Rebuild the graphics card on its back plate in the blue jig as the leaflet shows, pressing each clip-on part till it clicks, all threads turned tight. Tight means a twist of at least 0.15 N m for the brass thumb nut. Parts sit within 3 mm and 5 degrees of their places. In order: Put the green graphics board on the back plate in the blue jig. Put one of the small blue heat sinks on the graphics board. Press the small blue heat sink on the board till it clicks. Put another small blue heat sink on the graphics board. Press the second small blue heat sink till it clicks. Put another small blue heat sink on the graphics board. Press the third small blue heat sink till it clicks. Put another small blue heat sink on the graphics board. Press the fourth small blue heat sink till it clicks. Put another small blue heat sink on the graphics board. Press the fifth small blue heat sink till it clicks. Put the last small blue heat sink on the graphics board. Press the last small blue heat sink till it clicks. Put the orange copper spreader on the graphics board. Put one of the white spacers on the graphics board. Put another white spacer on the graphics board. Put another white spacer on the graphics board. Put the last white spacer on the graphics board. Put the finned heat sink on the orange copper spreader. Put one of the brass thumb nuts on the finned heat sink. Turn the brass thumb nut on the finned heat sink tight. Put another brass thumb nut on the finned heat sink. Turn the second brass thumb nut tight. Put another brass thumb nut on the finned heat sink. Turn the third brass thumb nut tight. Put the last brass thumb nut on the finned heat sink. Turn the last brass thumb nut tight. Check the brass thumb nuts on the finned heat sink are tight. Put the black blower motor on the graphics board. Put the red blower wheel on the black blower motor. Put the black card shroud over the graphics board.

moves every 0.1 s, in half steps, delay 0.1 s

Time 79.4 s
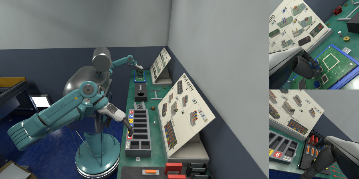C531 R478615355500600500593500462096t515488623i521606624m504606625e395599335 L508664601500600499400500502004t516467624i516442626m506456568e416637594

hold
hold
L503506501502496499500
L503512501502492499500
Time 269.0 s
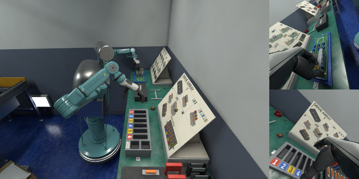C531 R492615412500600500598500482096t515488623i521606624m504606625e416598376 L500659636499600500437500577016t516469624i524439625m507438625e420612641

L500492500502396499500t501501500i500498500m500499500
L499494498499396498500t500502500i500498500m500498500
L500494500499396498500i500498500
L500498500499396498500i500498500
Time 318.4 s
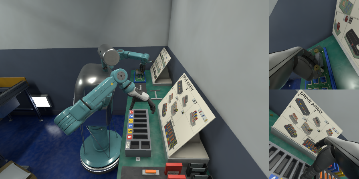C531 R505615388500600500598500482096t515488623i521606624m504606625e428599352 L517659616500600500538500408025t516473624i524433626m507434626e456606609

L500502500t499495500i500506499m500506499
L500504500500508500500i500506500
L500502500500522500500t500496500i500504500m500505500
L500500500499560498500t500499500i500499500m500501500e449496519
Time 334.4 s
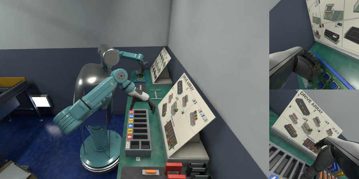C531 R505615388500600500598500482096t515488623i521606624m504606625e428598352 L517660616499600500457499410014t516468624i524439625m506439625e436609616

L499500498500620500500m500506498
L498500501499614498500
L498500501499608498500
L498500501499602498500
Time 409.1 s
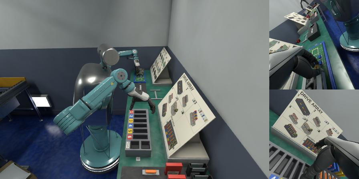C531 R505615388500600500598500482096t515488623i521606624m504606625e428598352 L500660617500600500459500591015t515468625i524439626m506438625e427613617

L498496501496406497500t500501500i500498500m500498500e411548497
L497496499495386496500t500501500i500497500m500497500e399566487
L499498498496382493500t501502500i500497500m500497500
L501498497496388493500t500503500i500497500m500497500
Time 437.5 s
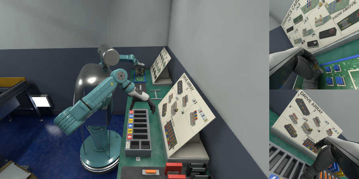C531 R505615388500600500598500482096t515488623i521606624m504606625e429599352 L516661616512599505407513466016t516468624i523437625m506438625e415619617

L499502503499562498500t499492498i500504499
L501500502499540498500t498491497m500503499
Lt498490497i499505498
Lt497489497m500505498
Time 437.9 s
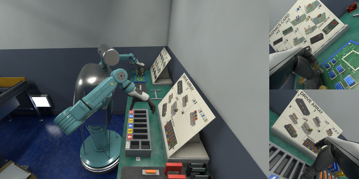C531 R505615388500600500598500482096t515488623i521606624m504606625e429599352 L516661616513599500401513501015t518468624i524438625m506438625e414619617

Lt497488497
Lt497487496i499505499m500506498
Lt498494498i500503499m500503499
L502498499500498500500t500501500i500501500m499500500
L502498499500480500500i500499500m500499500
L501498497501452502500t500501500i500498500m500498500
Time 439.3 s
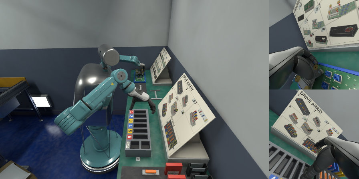C531 R505615388500600500598500482096t515488623i521606624m504606625e429599352 L516661616509599511439514422021t518471624i523436625m506435625e428617617

hold
L500500500498500501500
hold
Lt497502501i500503501m500504501
Lt497503501m500504500
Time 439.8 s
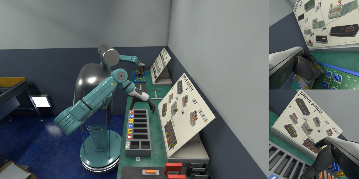C531 R505615388500600500598500482096t515488623i521606624m504606625e429599352 L516661616508599511439513422020t518470624i524436625m506435625e428617617

L500502500i500504500m500505500
Lt499499500i500502499m500501499
Lt501489498i499505498m500504498
Lt502477493i498510496m500510495
Lt504467487i497516494m499516493
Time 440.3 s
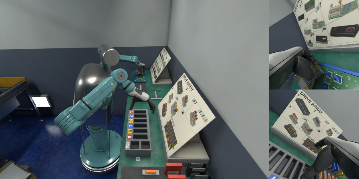C531 R505615388500600500598500482096t515488623i521606624m504606625e429599352 L516661616508599511439514422016t515470624i524440625m506439625e428617617

Lt503468485i497517493m499516492
Li497518493m499516493
L500502500500502500500t503469486
L500502500500506500500
L500502500500508500500
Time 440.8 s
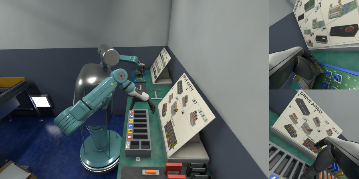C531 R505615388500600500598500482096t515488623i521606624m504606625e429599352 L516661616508599511439513422013t516468624i524440625m507440624e428617617

L500502500500520500500t502471487
L500502500500538500500t502472488i497516493m499514493
L500502500500552500500t501473489i497516494m499513494
L500502500500558500500t500474489i497515494
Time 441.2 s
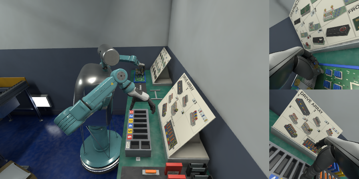C531 R505615388500600500598500482096t515488623i521606624m504606625e429599352 L516661616510599509425513435012t518468624i525440625m507441624e424617617

L500502500500560500500t498475489
L500502500500558500500t496476490
L499502498499558498500m499511495
L499502498499558498500t495475490m499512495
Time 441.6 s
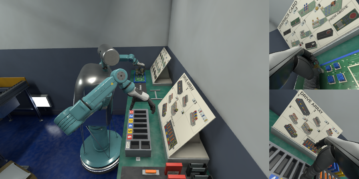C531 R505615388500600500598500482096t515488623i521606624m504606625e429599352 L516661616512599505405513470012t520467623i525440625m506441624e416619617

L499502498499546498500
L500500500500524500500
hold
L501502497t493476490i496516494
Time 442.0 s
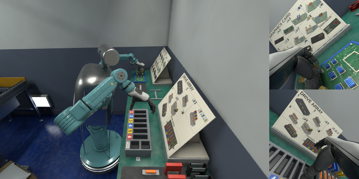C531 R505615388500600500598500482096t515488623i521606624m504606625e429599352 L516661616513599501401513495011t521467623i525440625m504442624e414619617

L501502497500502500500
Lt492477490i496515494m501510495
hold
Lt496483494i497511496m501508497
L499500498498500501500t497494498i499504499m500503499
L499498498498494501500t500501500i501500500m500499500
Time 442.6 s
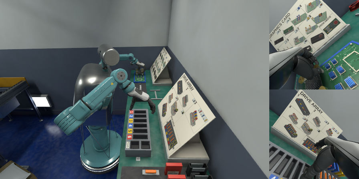C531 R505615388500600500598500482096t515488623i521606624m504606625e429599352 L516661616514599501401514495011t521467623i525440625m504442624e414619617

L501498497498470505500t500501500i500499500m500499500
L503496496497444508500t500502500i500498500m500498500
L504496498497428508500t500502500i500498500m500498500
L502498499497422508500t500504500i500496500m500497500
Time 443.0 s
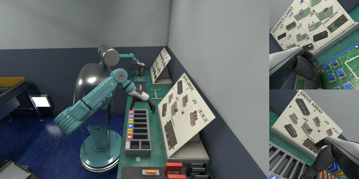C531 R505615388500600500598500482096t515488623i521606624m504606625e429599352 L516660616510600502404510475015t521469624i525438626m504440625e416618617

L503500501498420505500t500503500m500497499
L503500501497426504500t500501500e562488502
L503500501499452503500
hold
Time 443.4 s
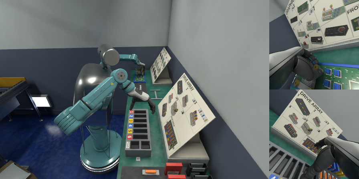C531 R505615388500600500598500482096t515488623i521606624m504606625e429599352 L516661615504600503430505429022t521472624i525435626m504436624e426617617

Lt498500501i499499500m501499501
Lt496501501
Lt496501501m502498501
Lt496497500i499506500m502502501
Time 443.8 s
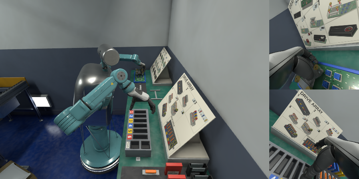C531 R505615388500600500598500482096t515488623i521606624m504606625e429599352 L516660616503600504436505423023t518472624i524434626m505435625e429616617

Lt498495500m501504501
Lt498494500i500507500
Lt499500500i500505500m500505500
L500502500500498500500t500496499i500504499m500502499
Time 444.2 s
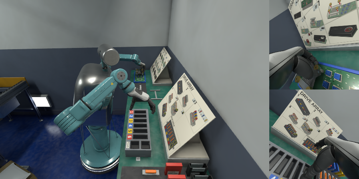C531 R505615388500600500598500482096t515488623i521606624m504606625e429599352 L517660616503600504436505423017t515470625i524439626m506438626e429616617

Lt501483494i498509496m500507496
L498502501500500500500t503472489i497513494m499512494
Lt503472489i497513495
L498500501t502478492i498511496m500509496
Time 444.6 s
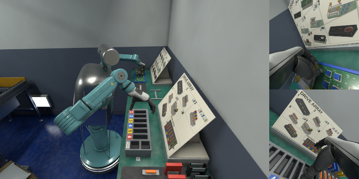C531 R505615388500600500598500482096t515488623i521606624m504606625e429599352 L517660615503600504436505423013t516468624i524441625m506439625e429616617

L498500501500502500500t502475490i498513495m500511495
L499500503500504500500
L500500500500508500500t502479492i497511496m500509496
L500500500500516500500t502476491i497512496m499511496
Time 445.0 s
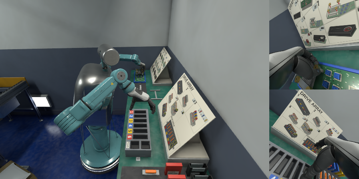C531 R505615388500600500598500482096t515488623i521606624m504606625e429599352 L516660616503600504434505425012t516467624i525441625m506439625e428616617

L500500500500536500500t502475490i497513495m499511495
L500500500500552500500t501476490i497513495
L499500503500558500500t500475490
L499500503499560498500t498475490i496514495m501511495
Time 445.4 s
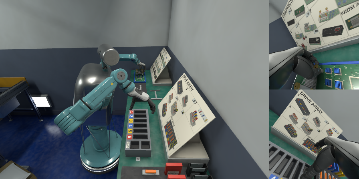C531 R505615388500600500598500482096t515488623i521606624m504606625e429599352 L516660616504600503417505445012t519467624i525441625m505440624e423617617

L499500503499560498500t497474489i497515494
L498500501500560500500t495474489
L500500500500560500500t494474489
L502500499500552500500t493475490
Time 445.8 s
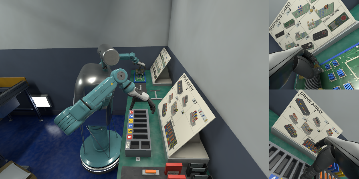C531 R505615388500600500598500482096t515488623i521606624m504606625e429599352 L516661616505600501401505484011t522466624i525439626m506441624e418618617

L501500497500530500500t492476490
hold
Lt491477490i496515494m500509496
Lm500508496
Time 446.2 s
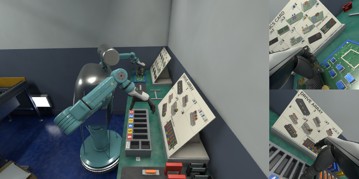C531 R505615388500600500598500482096t515488623i521606624m504606625e429599352 L516661616505600500400505503011t521466624i525440626m505441624e418618617

L501500497500502500500t490478491i497514494
L502500499500518500500
L500500500498538501500
L500500500499552503500t491476490i497514495m501509496
L500500500501558502500
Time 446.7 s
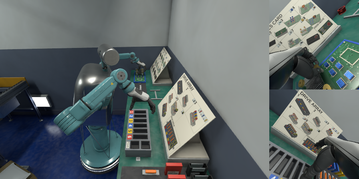C531 R505615388500600500598500482096t515488623i521606624m504606625e429599352 L516661616505600499401505515011t519466624i525440625m505441624e419618617

L501500497500560500500
L501500497499560498500
L501500497500556500500
L501500497500552500500t491477490
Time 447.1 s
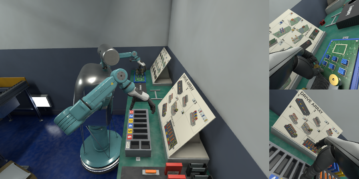C531 R505615388500600500598500482096t515488623i521606624m504606625e429599352 L516660616504600497415505553011t519466624i525440626m505440624e426617617

L500500496500536500500
hold
L497500495501506502500t491477490m501507496
hold
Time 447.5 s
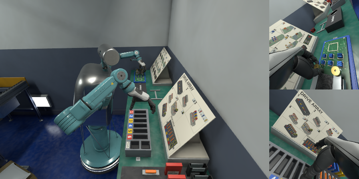C531 R505615388500600500598500482096t515488623i521606624m504606625e429599352 L516660616504600496430506571012t518467624i526439626m505441624e433617617

hold
L497498495t494487495i497509497m501504498
Lt499498500i499502500m500501500
L497496495t500501500i500499500m500499500
L497494495t500501500i501499500m500498500
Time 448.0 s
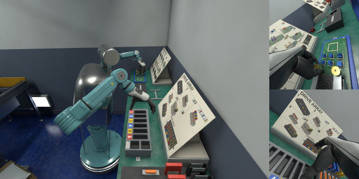C531 R505615388500600500598500482096t515488623i521606624m504606625e429599352 L517660616504600497431505572014t518468624i525438626m505441624e433617617

L498478496t500501500i501498500m500497500
L497460499t500501500i500497500m500498500
L498452501t499506500i499492500m500493500
L500458500t498508500i499491499m501491500
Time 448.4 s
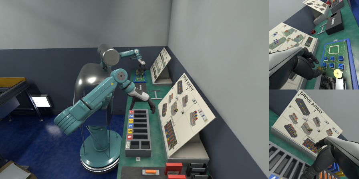C531 R505615388500600500598500482096t515488623i521606624m504606625e429599352 L516655616504600496431505573019t518470624i526436626m505438625e433616617

L501472502i499493499m501492500
Lt498504500
Li499499500
hold
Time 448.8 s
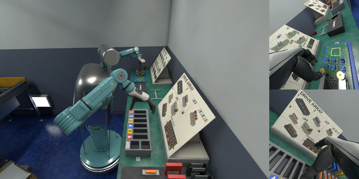C531 R505615388500600500598500482096t515488623i521606624m504606625e429599352 L516650616503600497431505573035t516478624i524428625m506429625e434615617

Lm500499500
B499497498
B495488493
B490475485
L499496494 B485463478
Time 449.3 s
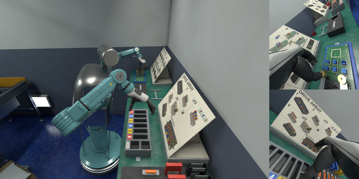C531 R503615384500600500598500481096t515488623i521606624m504606625e427599350 L517651611503600496432505574036t516478624i524428625m506428625e435615614

B481453472
B478447469
B477445467
B477446468
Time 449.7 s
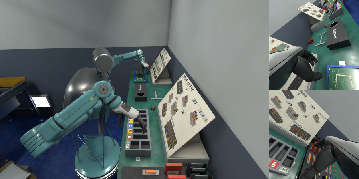C531 R489615353500600500596500472096t515488623i521606624m504606625e412599328 L523650578503600496439505579036t516478624i524428625m506428625e441615591

B479450470
B483457475
B487468481
B492480488
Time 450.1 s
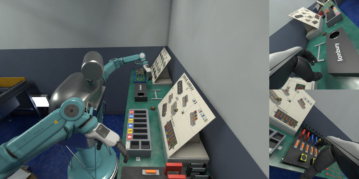C531 R473615324500600500593500464096t515488623i521606624m504606625e393599305 L526650545503600496446505584036t516478624i524428625m506428625e446615564

hold
hold
hold
hold
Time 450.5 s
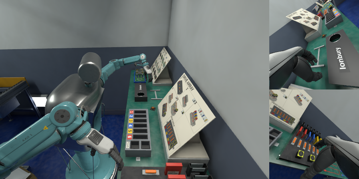C531 R470615320500600500593500463096t515488623i521606624m504606625e388599299 L527650541503600496447505585036t516478624i524428625m506428625e446615558

hold
hold
hold
hold
L501500479500492500500
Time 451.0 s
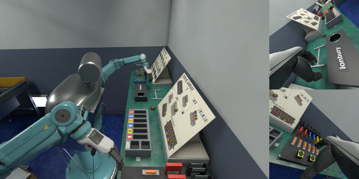C531 R470615320500600500593500463096t515488623i521606624m504606625e388599300 L526650541503600496447505585036t516478624i524428625m506428625e446615558

L503500458500480500500
L503500428501464502500
L506500402501452502500
L506500382503444501500
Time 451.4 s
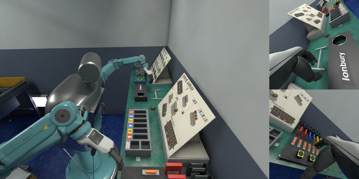C531 R470615320500600500593500463096t515488623i521606624m504606625e388599300 L527650533502600497436504577036t516478624i524428625m506428625e443616559

L506498373500440500500
L506498368500440500500
L507500370498438501500e571480472
L506500368499436503500
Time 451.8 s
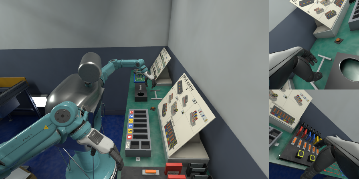C531 R470615320500600500593500463096t515488623i521606624m504606625e388599300 L528650504502600500408502540036t516478624i524428625m506428625e451614556

L508498368499434503500
L509500369498436501500
L509500374498438501500e622470392
L506516393498448501500e600478389
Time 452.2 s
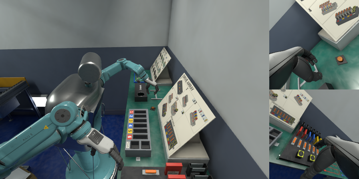C531 R470615320500600500593500463096t515488623i521606624m504606625e388599300 L530650477501600500400501495036t516478624i524428625m506428625e476608539

L503532415500458500500
L501546450500474500500
L502546478
L500532496
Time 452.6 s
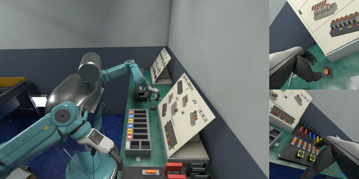C531 R470615320500600500593500463096t515488623i521606624m504606625e388599300 L530656462500600500405500470036t516478624i524428625m506428625e486608525

L500514500
hold
hold
hold
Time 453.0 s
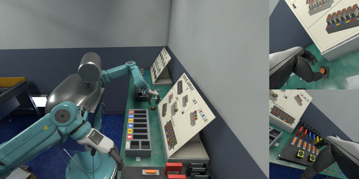C531 R470615320500600500593500463096t515488623i521606624m504606625e388599300 L531660462500600500405500470036t516478624i524428625m506428625e487610525

L500510500
L500522500
L499538503
L499546503498500501500
L501542502
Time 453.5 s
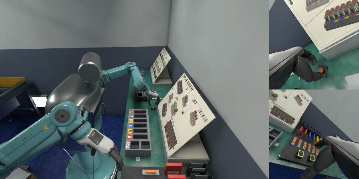C531 R470615320500600500593500463096t515488623i521606624m504606625e388599300 L530664462500600500405500470036t516478624i524428625m506428625e487613525

L500530500
L500516500
hold
hold
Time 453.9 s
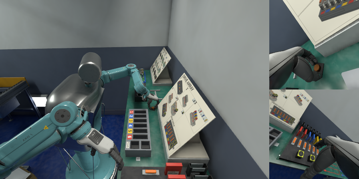C531 R470615320500600500593500463096t515488623i521606624m504606625e388599300 L530671462500600500405500470036t516478624i524428625m506428625e487616525

Lt500497500i500503500m500502501
Lt500495500i500505500m500504501
Lt500499500
L500502500i500505500m500505500
Li500505500m500506499
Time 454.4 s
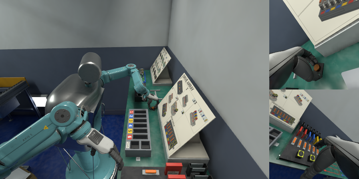C531 R470615320500600500593500463096t515488623i521606624m504606625e388599300 L530671462500600500405500470032t516478625i524432625m506430626e487616525

Li500505500m500506500
Li500505500m500505500
Li500505500m500505500
Li500506500m500505500
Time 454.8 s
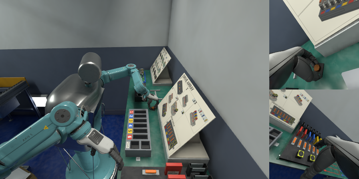C531 R470615320500600500593500463096t515488623i521606624m504606625e388599300 L531671462500600500405500470026t516478625i524437626m506437625e487616525

Li500501500m500505500
Lm500505500
Lt500497499i499503499m500501499
Lt500492498i499506498m500503498
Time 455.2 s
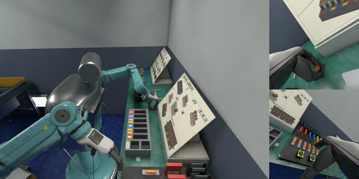C531 R470615320500600500593500463096t515488623i521606624m504606625e388599300 L531671462500600500405500470023t516477625i524439626m506441626e487616525

Lt500487497i499508498m500504497
Lt500487498i499508498m500505498
Lt501488498m500505498
Lm500506498
